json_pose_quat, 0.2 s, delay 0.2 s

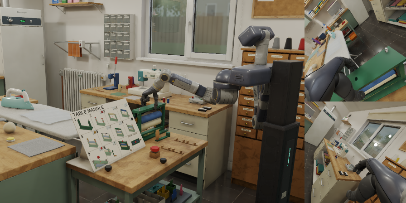R 461 -422 279, 55 -20 -81, 76 -28 58, 56, tips 15 11 125, 23 82 126, 7 82 125, -10 40 66, -22 39 60. L 608 261 192, 0 3 -100, -97 -25 -1, 66, tips 15 -6 124, 24 -87 126, 7 -87 126, -10 -41 60, -22 -41 54. Base. Camera -821 1450 644, 74 -63 -22, -64 -77 3
{"right": {"position": [0.461, -0.422, 0.279], "rotation": [0.252, 0.781, 0.544, 0.176], "gripper": 0.056, "thumb": [0.015, 0.011, 0.125], "index": [0.023, 0.082, 0.126], "middle": [0.007, 0.082, 0.125], "ring": [-0.010, 0.040, 0.066], "little": [-0.022, 0.039, 0.060]}, "left": {"position": [0.608, 0.261, 0.192], "rotation": [0.011, -0.791, 0.611, 0.008], "gripper": 0.066, "thumb": [0.015, -0.006, 0.124], "index": [0.024, -0.087, 0.126], "middle": [0.007, -0.087, 0.126], "ring": [-0.010, -0.041, 0.060], "little": [-0.022, -0.041, 0.054]}, "base": [0.000, 0.000, 0.000]}

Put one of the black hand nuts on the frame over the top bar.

{"right": {"ring": [-0.010, 0.040, 0.065], "little": [-0.021, 0.039, 0.059]}, "left": {"position": [0.606, 0.261, 0.210], "gripper": 0.067, "thumb": [0.015, -0.005, 0.124], "index": [0.023, -0.088, 0.126], "middle": [0.006, -0.088, 0.126], "ring": [-0.010, -0.040, 0.065], "little": [-0.021, -0.039, 0.059]}}
